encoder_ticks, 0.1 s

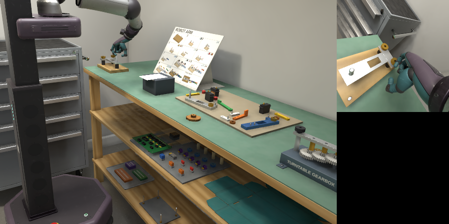R joints 6 101 77 62 -56 59 -78, 520 341 915, 0 0 -100, -48 87 0, 22, tips 17 21 106, 17 71 108, 7 44 74, -10 40 66, -21 39 60. Torso joints 878. Base. Camera -312 -1438 1301, 53 77 -36, 83 -55 4
2117,3198,2922,2749,1414,2724,1165,22,17,21,106,17,71,108,7,44,74,-10,40,66,-21,39,60,878,0,0,2048

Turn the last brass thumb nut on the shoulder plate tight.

2117,3202,2918,2790,1395,2709,1188,20,17,21,107,16,68,106,7,44,74,-10,40,66,-21,39,59,877,-1,-1,2049
